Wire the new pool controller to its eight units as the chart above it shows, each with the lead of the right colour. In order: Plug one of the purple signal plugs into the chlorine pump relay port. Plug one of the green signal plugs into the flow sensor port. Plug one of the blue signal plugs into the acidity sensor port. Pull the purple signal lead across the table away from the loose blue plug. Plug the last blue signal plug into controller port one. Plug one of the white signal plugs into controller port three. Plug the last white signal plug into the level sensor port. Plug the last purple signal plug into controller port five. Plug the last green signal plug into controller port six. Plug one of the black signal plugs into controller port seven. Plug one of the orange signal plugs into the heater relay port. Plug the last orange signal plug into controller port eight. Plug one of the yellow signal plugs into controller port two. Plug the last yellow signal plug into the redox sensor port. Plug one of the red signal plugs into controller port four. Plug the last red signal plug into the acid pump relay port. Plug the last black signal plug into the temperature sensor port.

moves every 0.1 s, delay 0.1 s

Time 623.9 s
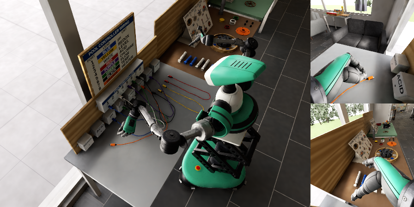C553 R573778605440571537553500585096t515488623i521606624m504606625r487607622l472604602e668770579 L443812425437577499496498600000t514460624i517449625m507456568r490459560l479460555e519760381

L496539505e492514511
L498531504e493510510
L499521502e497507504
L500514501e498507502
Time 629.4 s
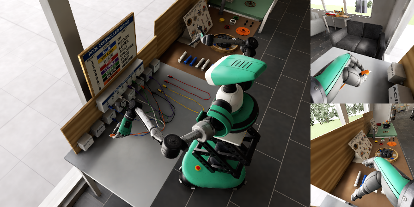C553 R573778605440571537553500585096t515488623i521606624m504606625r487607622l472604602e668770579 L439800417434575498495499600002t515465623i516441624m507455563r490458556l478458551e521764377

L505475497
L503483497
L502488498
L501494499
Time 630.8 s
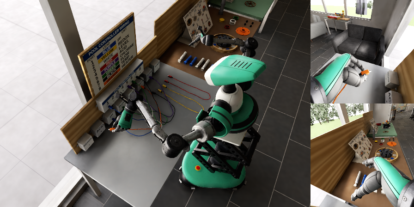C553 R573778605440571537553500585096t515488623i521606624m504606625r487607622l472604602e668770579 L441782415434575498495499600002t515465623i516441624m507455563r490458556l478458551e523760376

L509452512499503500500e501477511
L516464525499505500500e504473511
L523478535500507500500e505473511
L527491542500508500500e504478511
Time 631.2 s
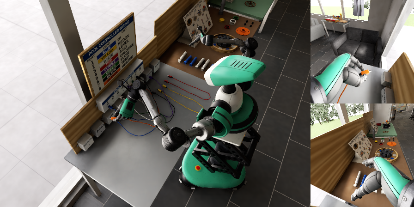C553 R573778605440571537553500585096t515488623i521606624m504606625r487607622l472604602e668771579 L445763421434576500499499600002t515465623i516441624m507455563r490458556l478458551e523751380

L528500543500509500500e502483512
L528505544500509500500e499487514
L528505544500509500500e498488516
L528505544500509499500e498487519
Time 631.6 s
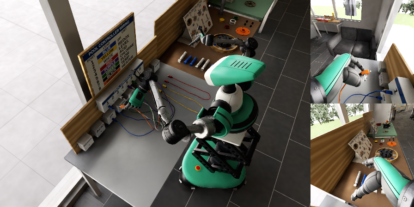C553 R573777605440571537553500585096t515488623i521606624m504606625r487607622l472604602e668770579 L458761442434575509514500599002t515465623i516441624m507455563r490458556l478458551e524743385

L528504544500509499500
L528503544500509500500
L528504544500510500500
L527504544500510500500
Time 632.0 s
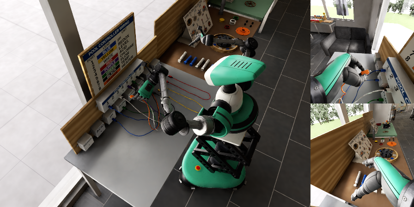C553 R573778605440571537553500585096t515488623i521606624m504606625r487607622l472604602e668770579 L470763462436575517526500596002t515465623i516441624m507455563r490458556l478458551e523738395

L527504544500509500500e501487529
L527505544500509499500e507481531
L527506544500509499500e508483532
L525510544500508500500e504490534
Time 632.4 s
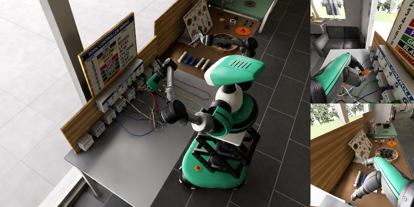C553 R573778605440571537553500585096t515488623i521606624m504606625r487607622l472604602e668770579 L482766481439575526539501592002t515465623i516441624m507455563r490458556l478458551e523732407

L522515544500508500500e501497536
L519520544500507500500e505495537
L516525542501506500500e508495538
L514528541501506500500e506501538
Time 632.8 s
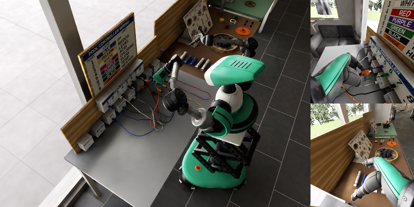C553 R573778605440571537553500585096t515488623i521606624m504606625r487607622l472604602e668770579 L492773501442575532549501587002t515465623i516441624m507455563r490458556l478458551e525729423

L511531540500505500500
L504530539500504500500
L496526537500504500500
L485516531
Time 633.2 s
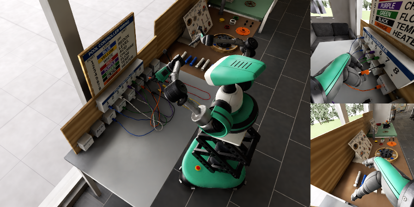C553 R573778605440571537553500585096t515488623i521606624m504606625r487607622l472604602e668770579 L495786518445575535554501584002t515465623i516441624m507455563r490458556l478458551e527732440

L477507524501502500500
L477501516e496513510
L482500510
L488499506t503488496r500499500
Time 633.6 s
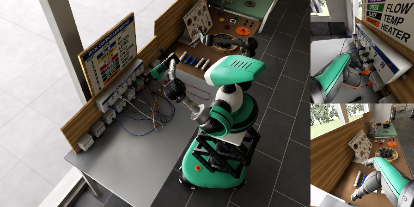C553 R573778605440571537553500585096t515488623i521606624m504606625r487607622l472604602e668770579 L487789528446576536556501583002t515464623i516441624m507455563r490458556l478458551e526738449

L494499503
L497499501
L498499500
hold
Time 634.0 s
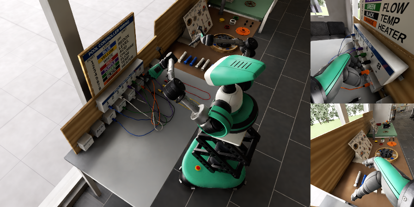C553 R573777605440571537553500585096t515488623i521606624m504606625r487607622l472604602e668771579 L484789529445575537556500583002t516465623i516441624m507455563r490457556l478458551e526740450

hold
L500499500
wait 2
L499500503500500499500
L498501506500500497500
L498502506500501497500
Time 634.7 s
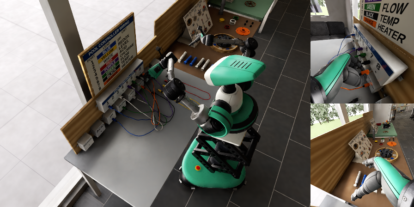C553 R573778605440571537553500585096t515488623i521606624m504606625r487607622l472604602e668771579 L484789530446575537556500583002t516465623i516441624m507455563r490457556l478458551e526740450

L499501505500501498500
L499500503
hold
hold
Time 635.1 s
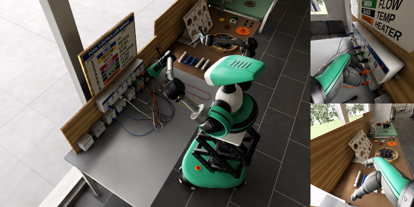C553 R573778605440571537553500585096t515488623i521606624m504606625r487607622l472604602e668771579 L483790532449577537557498582002t516465623i516441624m507455563r490457556l478458551e526741452

Lt501488496
hold
hold
hold
